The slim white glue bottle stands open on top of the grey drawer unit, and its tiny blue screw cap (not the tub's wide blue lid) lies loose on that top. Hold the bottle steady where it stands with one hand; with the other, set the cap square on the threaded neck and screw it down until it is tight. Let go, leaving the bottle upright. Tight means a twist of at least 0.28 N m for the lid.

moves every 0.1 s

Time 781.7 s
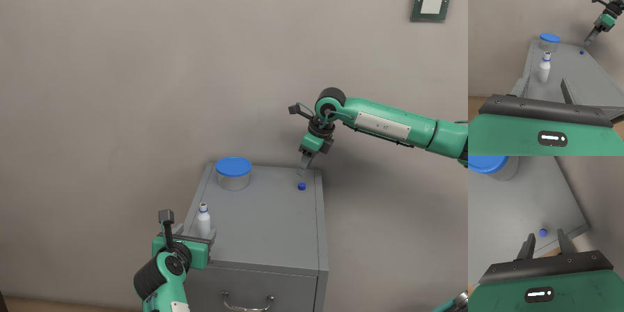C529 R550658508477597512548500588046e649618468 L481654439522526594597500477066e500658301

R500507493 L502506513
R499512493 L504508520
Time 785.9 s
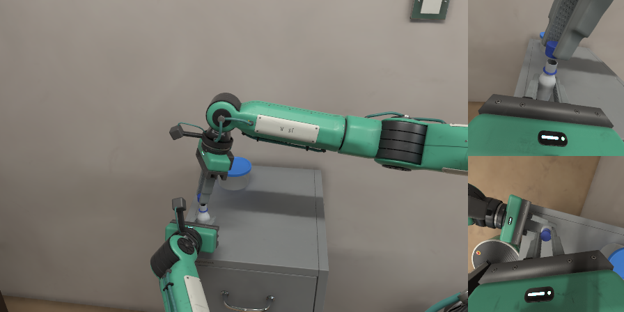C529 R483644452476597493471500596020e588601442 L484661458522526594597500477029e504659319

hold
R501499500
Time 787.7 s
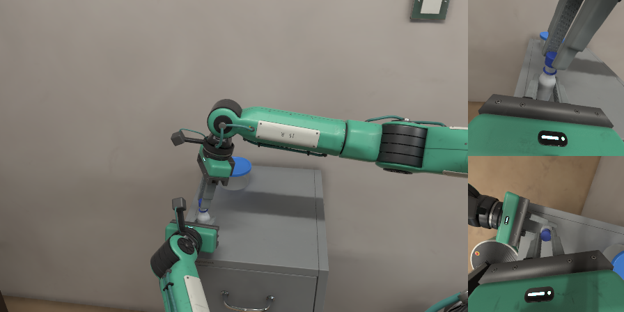C529 R483648452475597493472500596020e589603442 L484661458522526594597500477029e504659319

R502504500
hold
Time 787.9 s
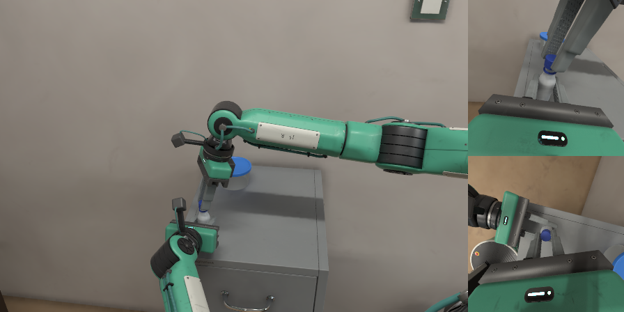C529 R483649452475597492472500596020e589604442 L484661458522526594597500477029e504659319

hold
R501501500500513500500
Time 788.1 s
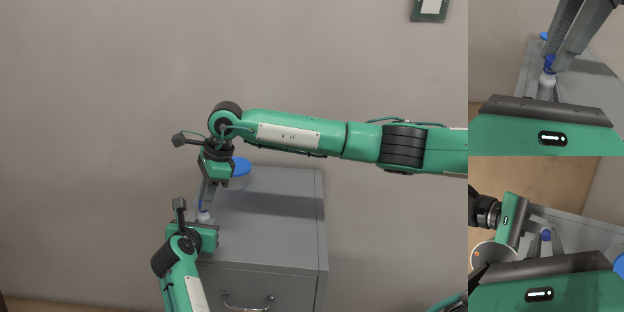C529 R483649452475597492472500596020e589604442 L484661458522526594597500477029e504659319

R501502500500528500500
R501502500500540500500e501508497
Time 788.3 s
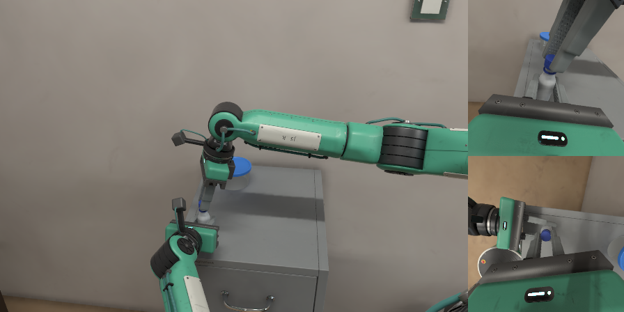C529 R483649452474597497490500600020e590605442 L484661458522525594597500477029e504659320

R502502500500548500500
R501502500500553500500
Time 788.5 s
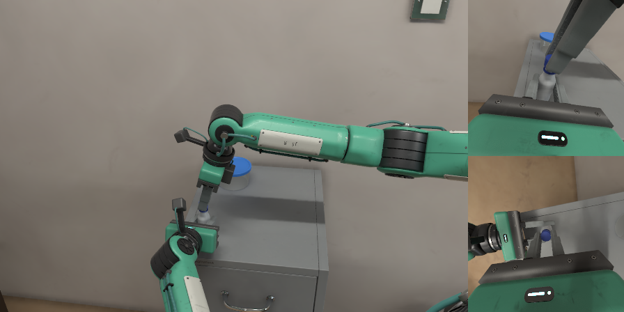C529 R483649452475597506524500597020e590606441 L484661458522525594597500477029e504659320

R501502500500554500500e487501484
R502502501500554500500
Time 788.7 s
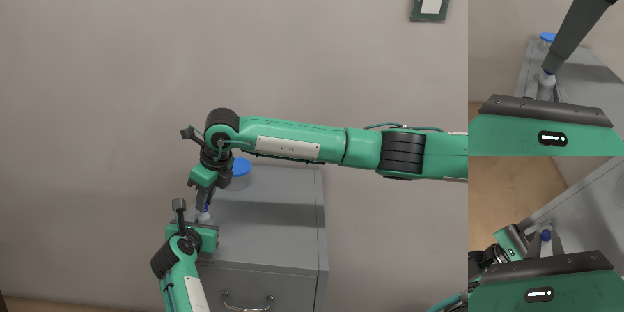C529 R483649452480597515559500581020e587606439 L484661458522525594597500477029e504659319

R502502500500554501500
R502502501501554501500e477484477
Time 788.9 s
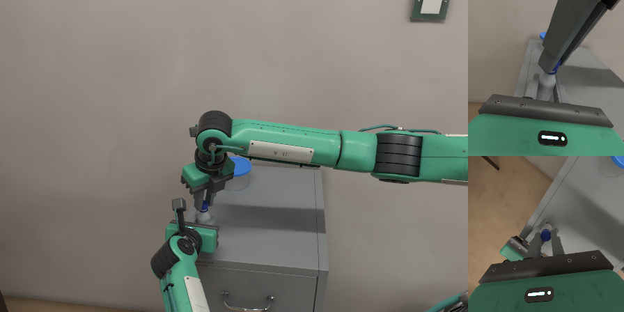C529 R483649452487597522585500552020e584605435 L484661458522525594597500477029e504659320

R502502500500552500500
R502502501500546500500e475475470
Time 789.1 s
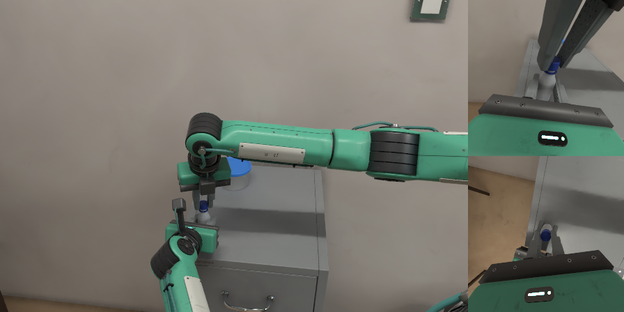C529 R483649452496597525599500517020e579601429 L484661458522525594597500477029e504659320

R502502500501536500500
R503501500501520501500
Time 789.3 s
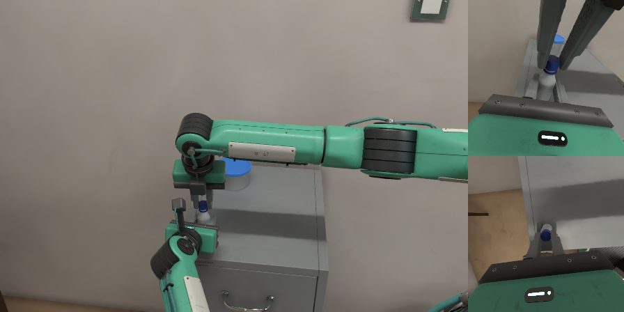C529 R483649452503597526599499490020e574596423 L484661458522525594597500477029e504659320

hold
R503501501500502500500
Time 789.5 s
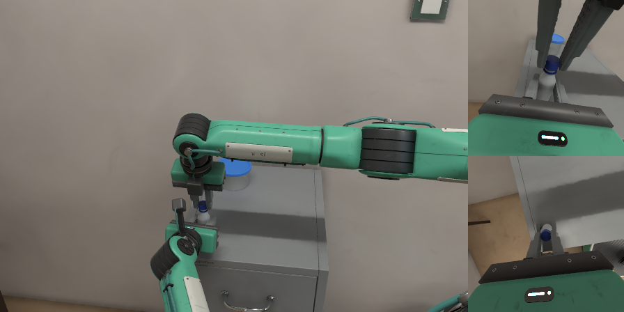C529 R483649452504597526599500484020e574595423 L484661458522525594597500477029e504659320

hold
hold
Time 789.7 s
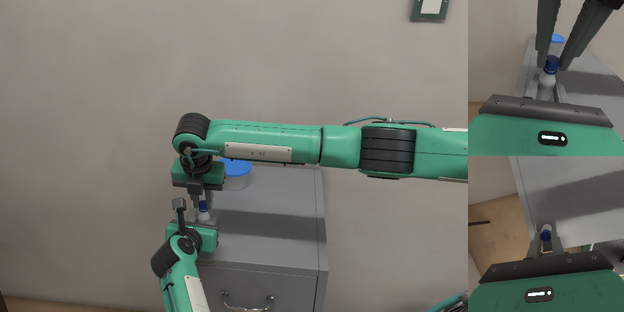C529 R483649452505597525599500483020e573595422 L484661458522526594597500477029e504659320

R502501500500500500515
hold
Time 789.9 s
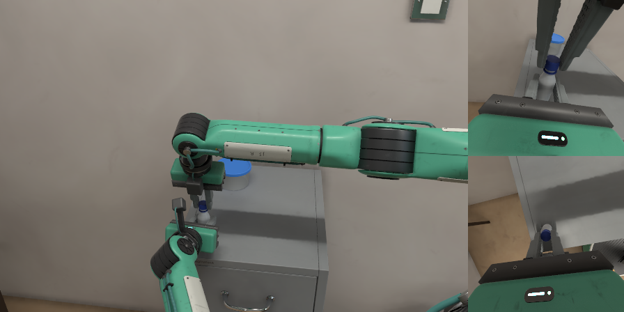C529 R483649452505597525599500483020e573595422 L484661458522525594597500477029e504659320

hold
hold
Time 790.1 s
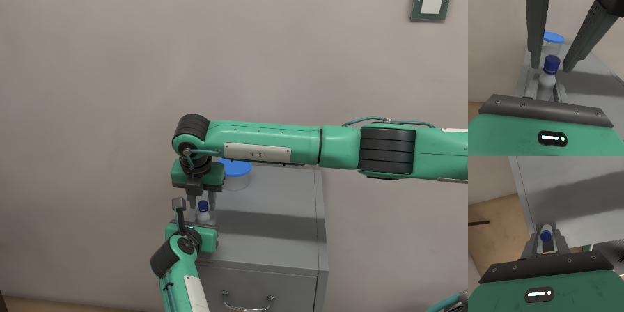C529 R483650452505597525599499483035e573595422 L484661458522526594597500477029e504659320

R503498499501498501500
R503497499500486501500
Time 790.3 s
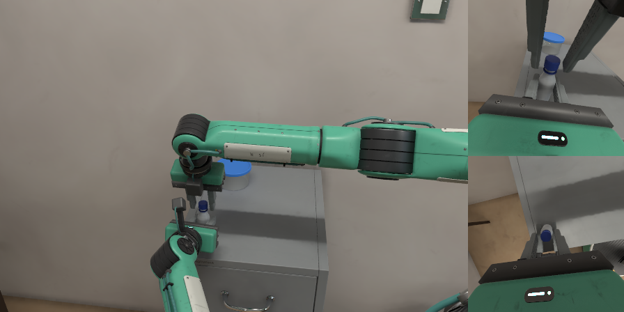C529 R483650452504597526599500484035e573595423 L484661458522526594597500477029e504659320

R502497500500473500500
R502497501500463500500
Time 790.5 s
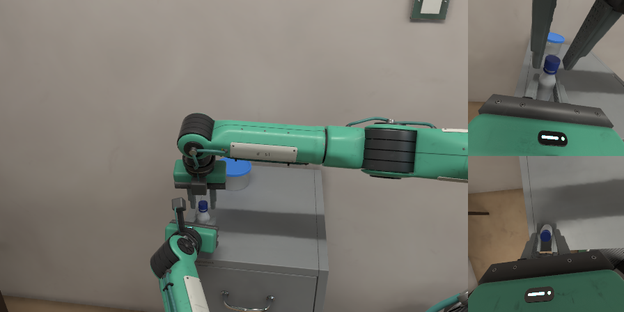C529 R483649452499597526600500503035e577598428 L484661458522526594597500477029e504659319

R501498499500457500500
R501499500500454500500
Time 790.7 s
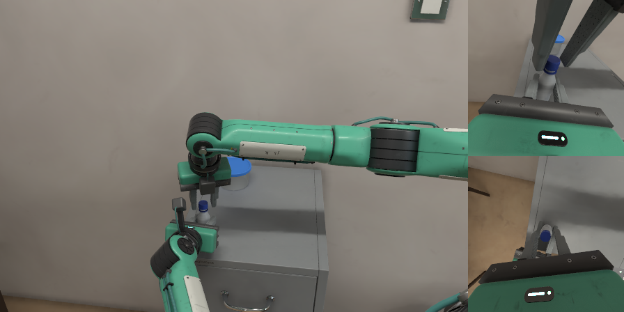C529 R483649452491597525594500533035e582600434 L484661458522526594597500477029e504659319

R501499499500453500500
R501499499500453500500
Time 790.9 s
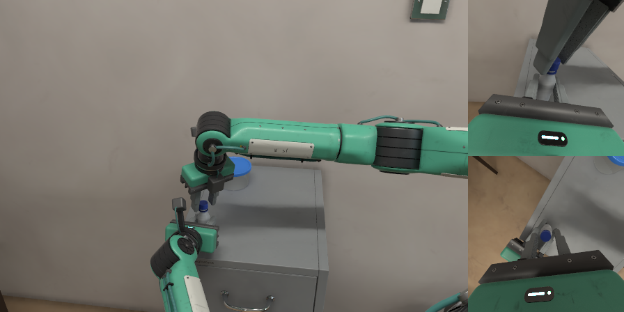C529 R483649452484597520577500563035e586601439 L484661458522526594597500477029e504659319

R501499499500453500500
R501499499500453500500
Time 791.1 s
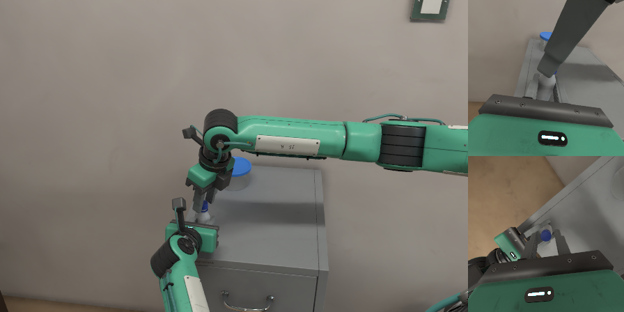C529 R483649452478597514552500586035e589602442 L484661458522526594597500477029e504659319

R502499500500453500500e505502505
R501498500500453500500
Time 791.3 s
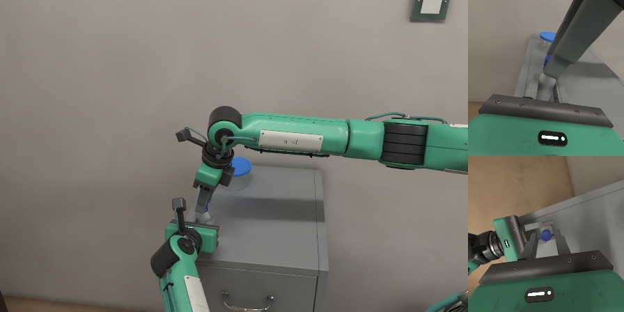C529 R483649452475597505519500598035e590602444 L484661458522526594597500477029e504659319

R502499499500453500500
R501498499500453500500
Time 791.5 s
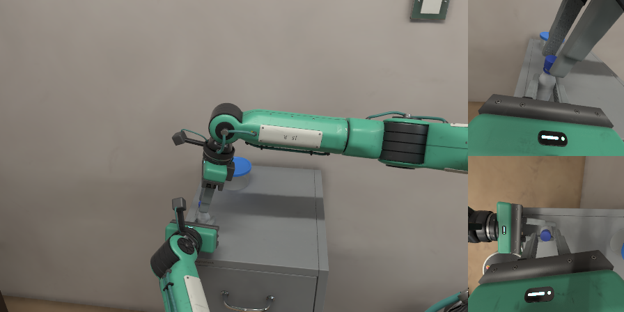C529 R483649452474597496485500599035e590601444 L484661458522526594597500477029e504659319

R502499499500453500500
R502499499500453500500
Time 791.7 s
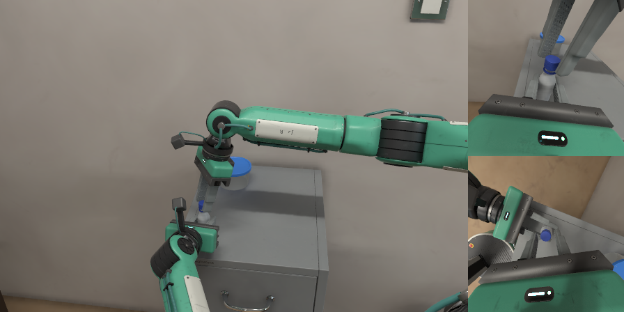C529 R483649452477597488453500588035e588599442 L484661458522526594597500477029e504659319

R502499499500454500500
R502499499500462500500
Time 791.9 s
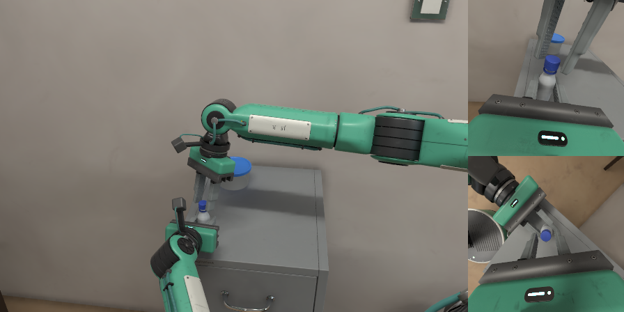C529 R483649452483597480426501568035e583596437 L484661458522526594597500477029e504659319

R502498499501472500465
R503499499501485500500
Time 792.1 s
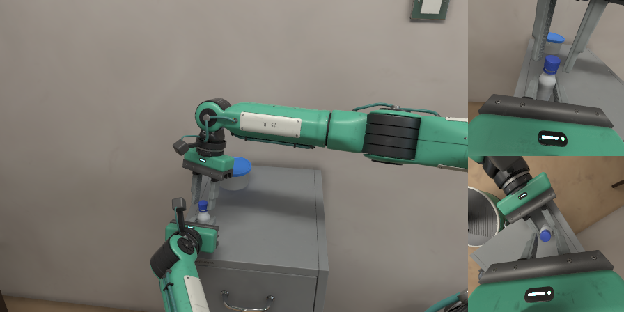C529 R483649452487597477414500550035e577591430 L484661458522526594597500477029e504659319

hold
hold
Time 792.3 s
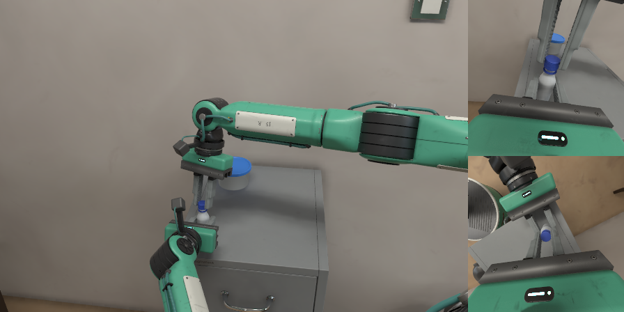C529 R483649452489597477411501546020e574589426 L484661458522526594597500477029e504659320

R504499500500502501500
R503499500501511501500
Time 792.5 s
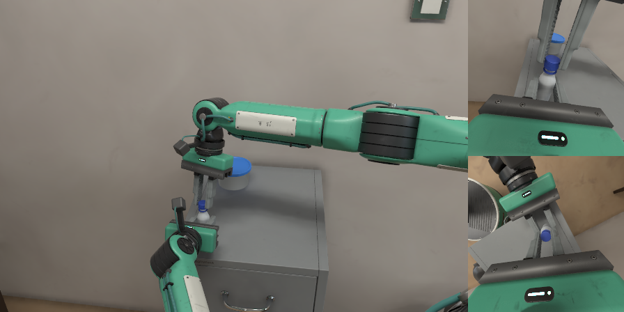C529 R483649452488597477412500547020e575590428 L484661458522526594597500477029e504659320

R503499500501520500500
R503499500500531500500
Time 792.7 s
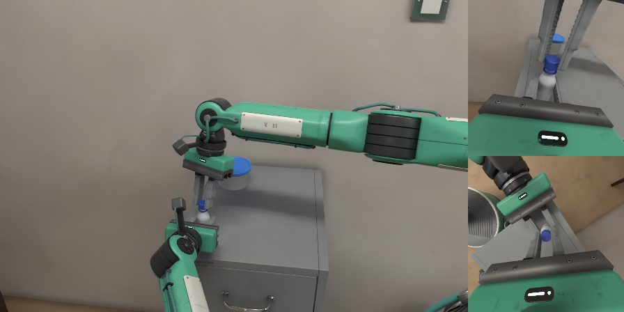C529 R483649452485597479419500558020e580594434 L484661458522526594597500477029e504659320

R502499500500542501500e523521524
R502499500500548501500
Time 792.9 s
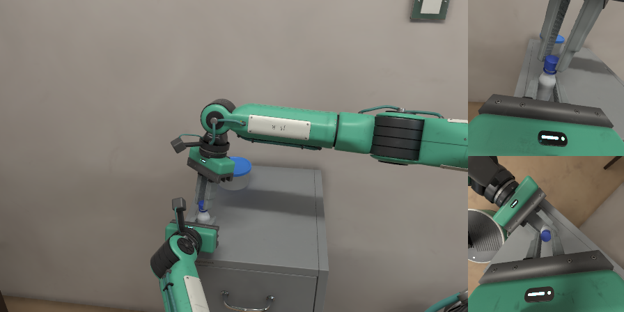C529 R483649452480597484439500579020e586598440 L484661458522525594597500477029e504659319

R502499500500550501500
R501499500500550500500
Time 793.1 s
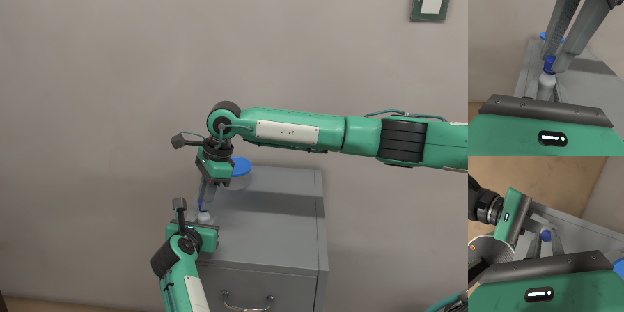C529 R483649452475597493472500596020e589601443 L484661458522526594597500477029e504659319

R501499500500551500500
R502499501500551501500e497506496
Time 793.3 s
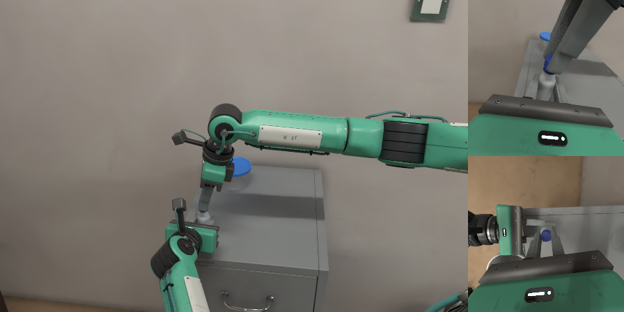C529 R483649452475597502508500600020e590601444 L484661458522525594597500477029e504659319

R502499501500551501500
R502499501500551501500
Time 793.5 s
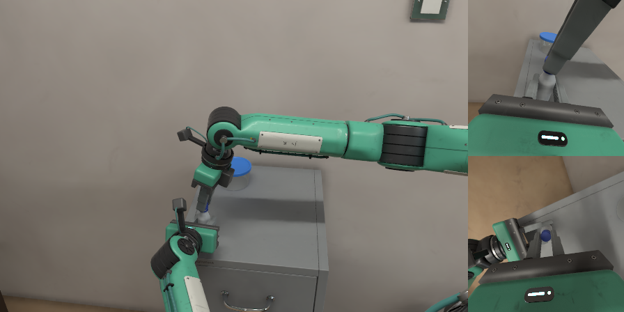C529 R483649452477597511544501590020e589603442 L484661458522525594597500477029e504659319

R502499500501550500500
R502499500501550500500
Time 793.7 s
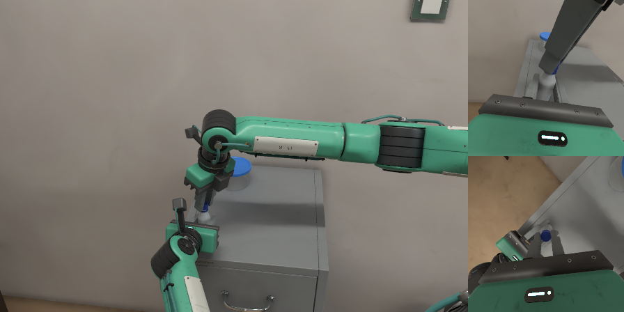C529 R483649452483597518573500568020e586602439 L484661458522525594597500477029e504659319

R502499500501550500500
R502499500501547500500
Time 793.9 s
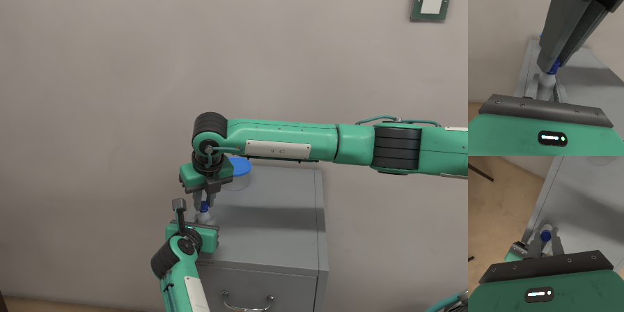C529 R483649452491597523593500537020e582600434 L484661458522525594597500477029e504659319

R502499500501541500500
R503499500500533501500
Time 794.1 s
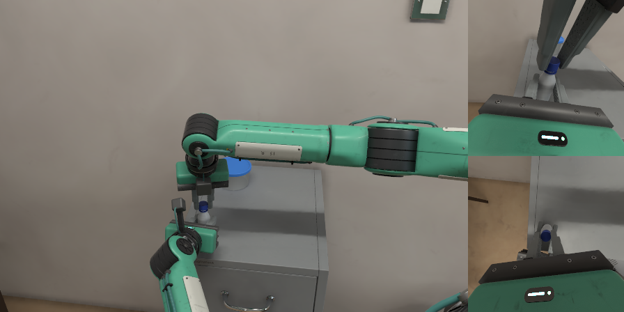C529 R483649452498597526600499508020e577597429 L484661458523525594597500476029e504659320

R503499499500525501500
R503499499500516500500
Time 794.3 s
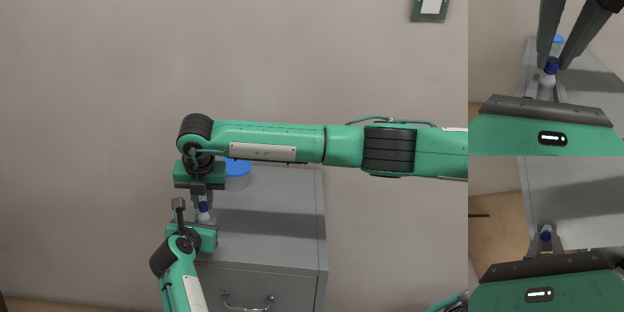C529 R483649452502597526600500490021e575596425 L484661458524526594597500476029e504658320

hold
R502499499500503500500
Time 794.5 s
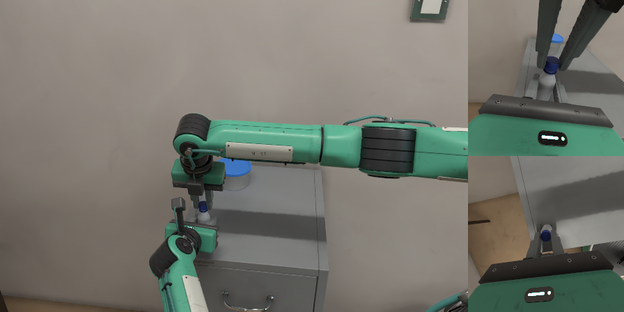C529 R483649452504597526599500485020e574595423 L484661458524526594597500476029e504658320

hold
R502499499500502500525 L500499500500498500531
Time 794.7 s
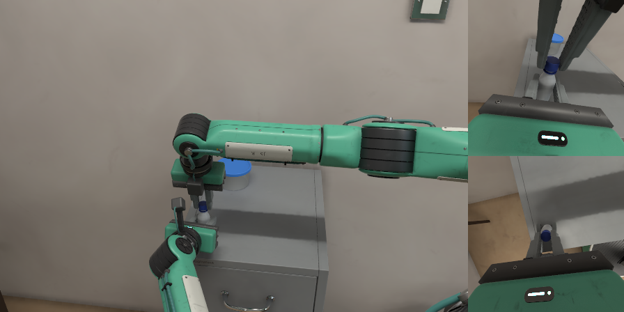C529 R483649452504597526599500485020e573595423 L484661458524526594597500476029e504658320

hold
hold
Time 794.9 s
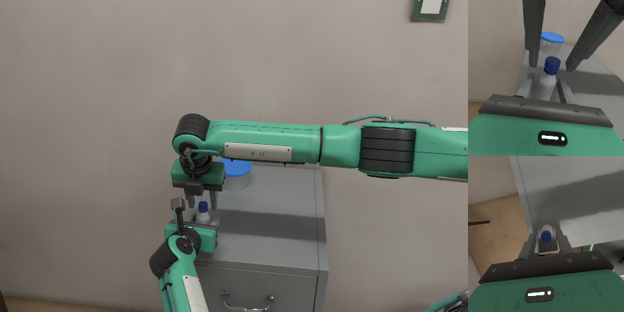C529 R483650452505597526599500484045e573594422 L484661458523526594597500477060e504659320

hold
hold
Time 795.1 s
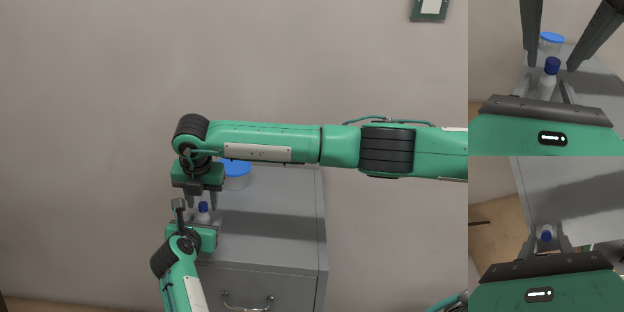C529 R483649452505597526599500483045e573594422 L484661458522526594597500477060e504659320

R503493500 L501497497
R503485499 L500495492
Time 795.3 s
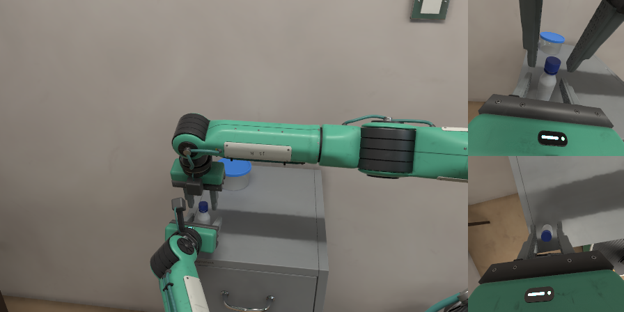C529 R483649452505597526599500483045e573594422 L484661458522526594597500477060e504659319

R503475498499499504500 L498491484
R503467497498497510500 L496486476
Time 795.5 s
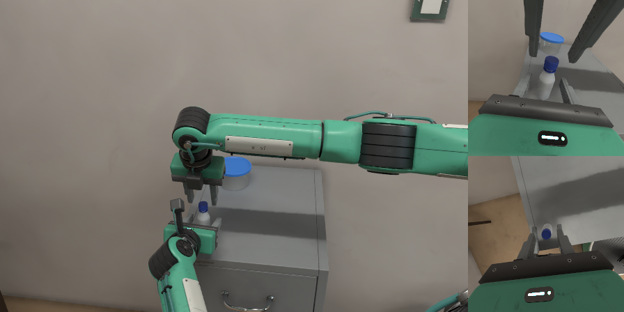C529 R483644452503597525599501484045e575593426 L483660455522526594597500478060e503659316

R505466498498496514500e526512537 L494483472
R506471496497496516500e530516534 L495482472
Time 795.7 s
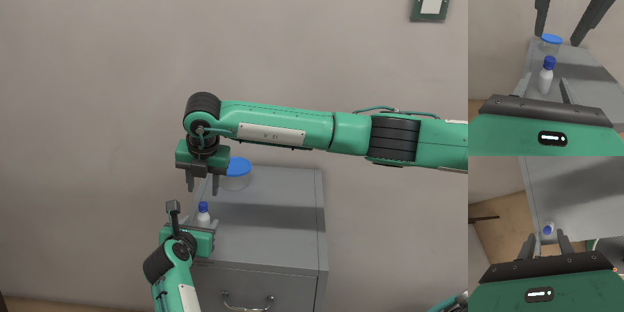C529 R484637451492597524598511487045e581595435 L482656449522526594597500478060e501658311

R508475494496496517500e530518531 L494481472
R511477493496496517500 L494481473
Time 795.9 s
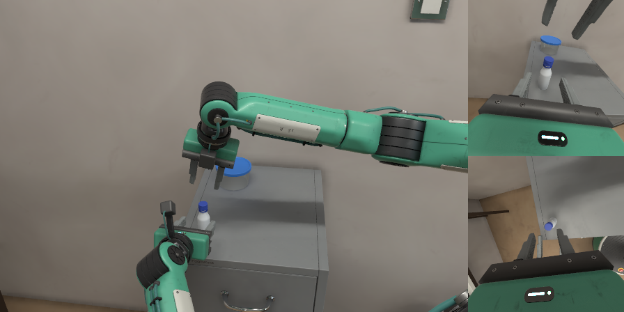C529 R485632450480596520597523489045e588599442 L480652443522526594597500478060e499658305

R515480492497496515500 L495482477
R516484492498497511500 L497486482
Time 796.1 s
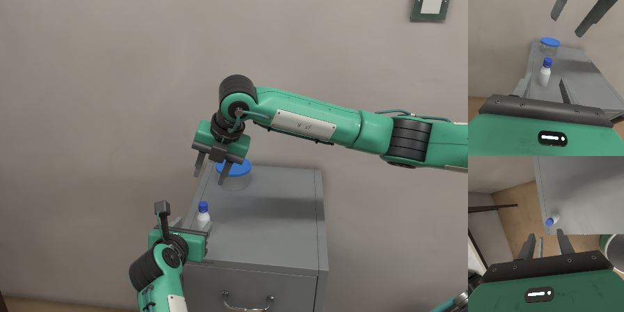C529 R488627449468593518594533491045e594603447 L479649438522526594597500478060e498656300

R512489494499498507500 L499491488
R506495497 L500495495
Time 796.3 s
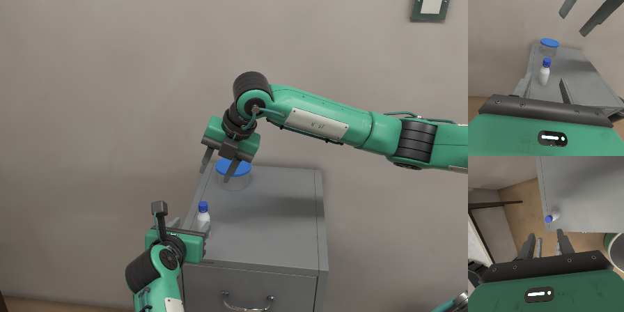C529 R491625447463591516592539492045e598606450 L479647435522526594597500478060e497656298

hold
L501499500
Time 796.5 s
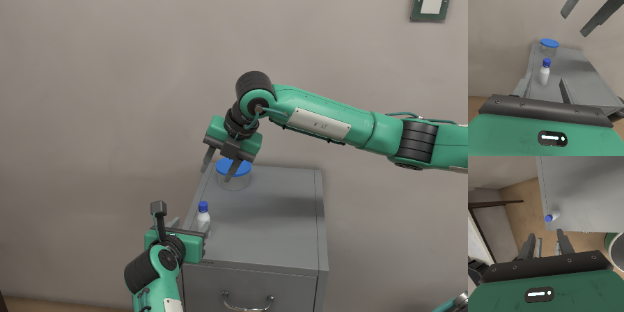C529 R491625447462591516592539492045e599606450 L478647435522526594597500477060e497656298

hold
hold
hold
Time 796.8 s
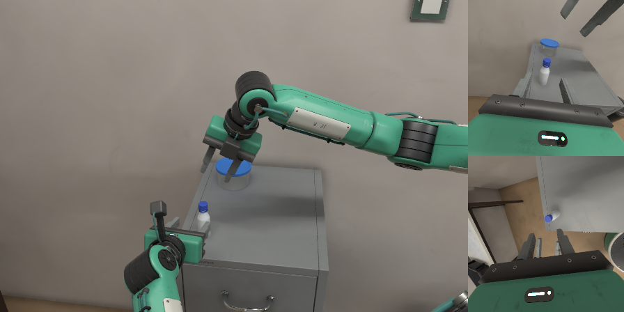C529 R491625447463591516592539492045e599606450 L479647434522526594597500477060e497656298

L502499501
hold
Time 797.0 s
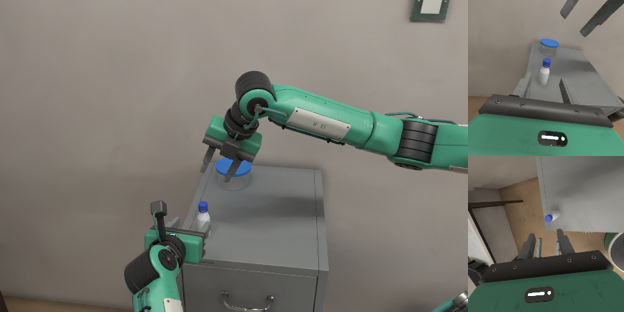C529 R491625447463591516592539492045e599606450 L479647435522526594597500477060e497656298

hold
hold
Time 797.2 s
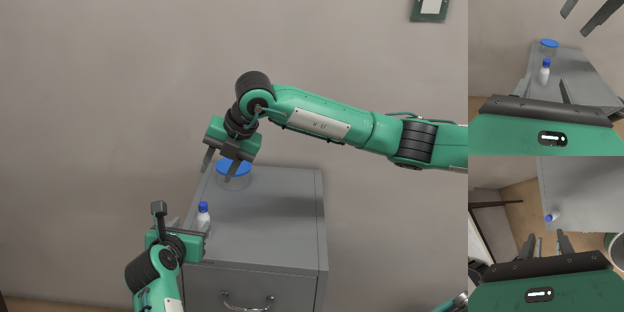C529 R491625447463591516592539492045e599606450 L479647435522526594597500477060e497656298

hold
hold
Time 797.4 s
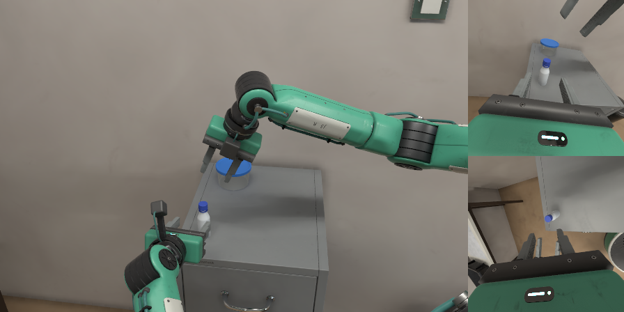C529 R491625447463591516592539492045e599606450 L479647435522526594597500477060e497656298

hold
hold
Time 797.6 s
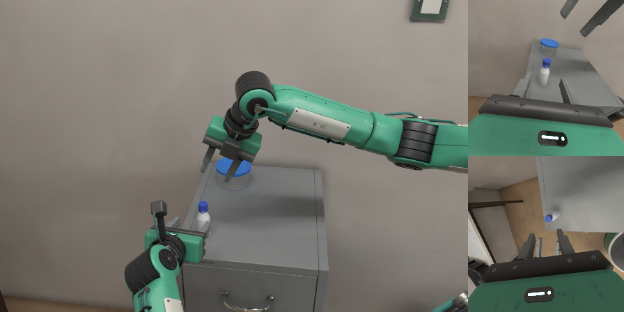C529 R491625447463591516592539492045e599606450 L479647435522526594597500477060e497656298

hold
hold
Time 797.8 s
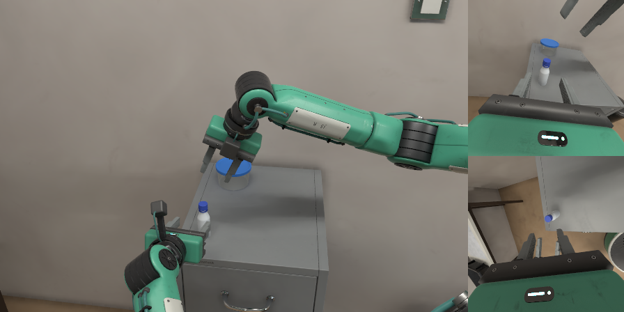C529 R491625447463591516592539492045e599606450 L479647435522526594597500477060e497656298

done
